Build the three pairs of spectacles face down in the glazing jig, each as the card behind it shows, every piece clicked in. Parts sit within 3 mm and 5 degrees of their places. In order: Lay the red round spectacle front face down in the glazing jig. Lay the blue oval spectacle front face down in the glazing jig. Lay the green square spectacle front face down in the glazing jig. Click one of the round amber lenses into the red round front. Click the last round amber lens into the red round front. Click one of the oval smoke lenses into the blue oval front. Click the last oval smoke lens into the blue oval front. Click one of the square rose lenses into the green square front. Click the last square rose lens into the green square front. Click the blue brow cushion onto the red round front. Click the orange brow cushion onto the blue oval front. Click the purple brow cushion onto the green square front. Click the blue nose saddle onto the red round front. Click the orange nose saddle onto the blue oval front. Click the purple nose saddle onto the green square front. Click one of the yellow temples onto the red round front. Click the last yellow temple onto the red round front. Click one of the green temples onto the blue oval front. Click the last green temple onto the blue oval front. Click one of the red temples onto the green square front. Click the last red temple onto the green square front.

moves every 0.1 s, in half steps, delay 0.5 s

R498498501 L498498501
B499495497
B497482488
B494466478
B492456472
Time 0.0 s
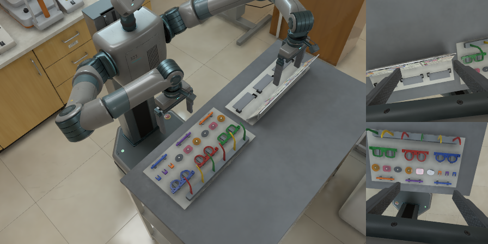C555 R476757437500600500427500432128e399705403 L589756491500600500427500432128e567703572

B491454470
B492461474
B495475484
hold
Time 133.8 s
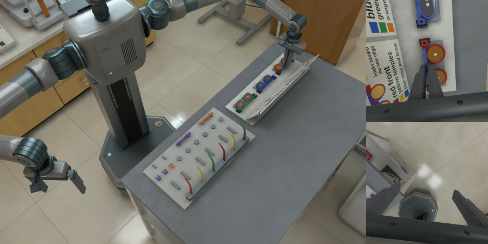C555 R377763370501600500400501505128e300712401 L613820567500600500427500568006e547730615

L498498501500500500500
L498496501
L498484501
L494470499
L476460485
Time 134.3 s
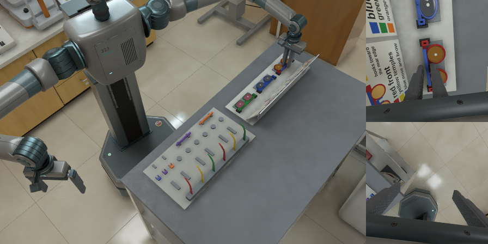C555 R377763370501600500400501505128e299712402 L613820567500600500427500568015e547730616

L452460466
L425468446
L403480429500500500506
L389490419
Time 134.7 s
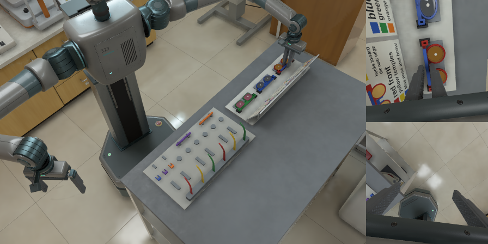C555 R377763370501600500400501505128e299712402 L613818567500600500427500568014e546729616

L381494415
L381496415
L378498414
L378498414
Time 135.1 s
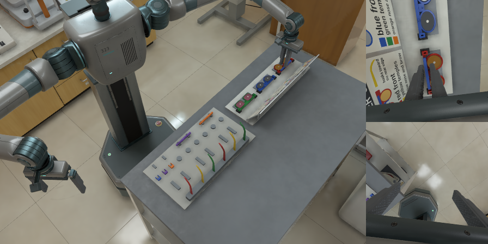C555 R377763370501600500400501505128e300712402 L604813560500600500427500568019e545728619

L377498412
L377498412
L377498412
L378498414e532512442
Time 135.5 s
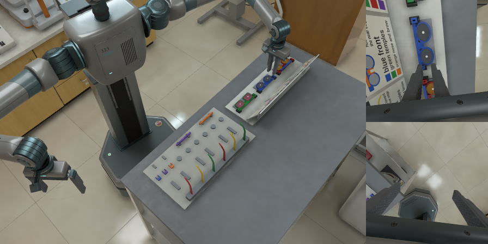C555 R377763370501600500400501505128e300712402 L586813546501600500427500568020e545728619

L378498414e532514432
L380498413e536512422
L380498413
L378500414
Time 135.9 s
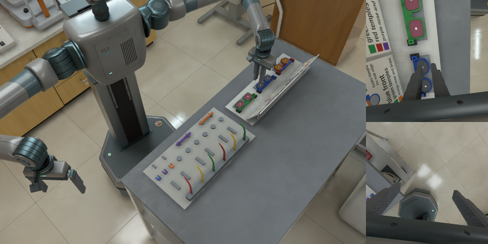C555 R377763370501600500400501505128e300712402 L570813534501600500427500568020e547729616

L378498414
L380498413
L381498415
L378498414e523526362
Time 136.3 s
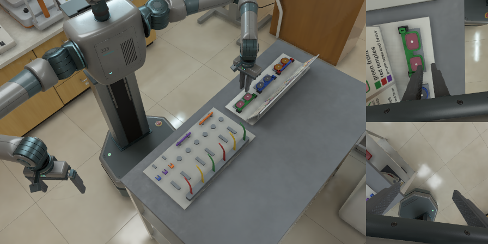C555 R377763370501600500400501505128e300712402 L551813521501600500427500568020e551731606

L380500416e516524354
L386502419e508524353
L396506426e500526362
L417514441
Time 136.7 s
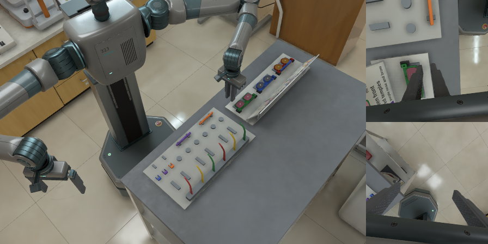C555 R377763370501600500400501505128e300712402 L533813507501600500427500568020e557735590

L441518459
L464516478
hold
hold
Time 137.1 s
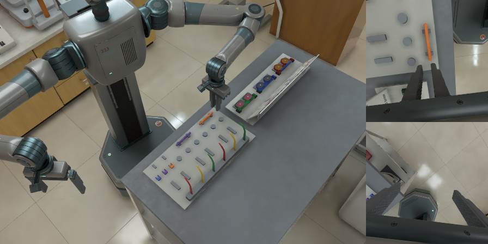C555 R377763370501600500400501505128e299712402 L514813493501600500427500568020e560739568

hold
hold
hold
hold
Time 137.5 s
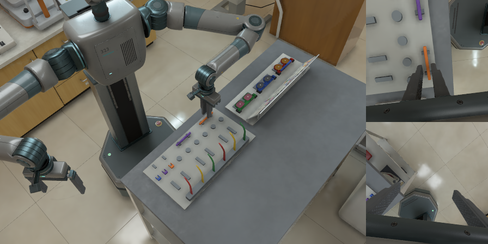C555 R377763370501600500400501505128e299712402 L505816487501600501427500568020e559743553

L502500503
hold
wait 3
L499508503498502501500
L499518503
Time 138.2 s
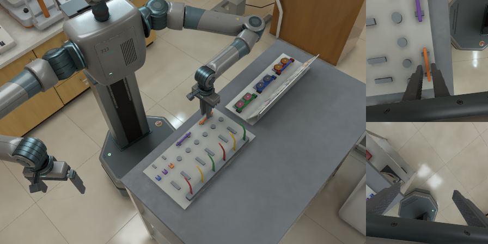C555 R377763370501600500400501505128e299712402 L505816486500600500427500568020e559743552

L499526503
L499528503
L499522503
L499516503
hold
L499504503
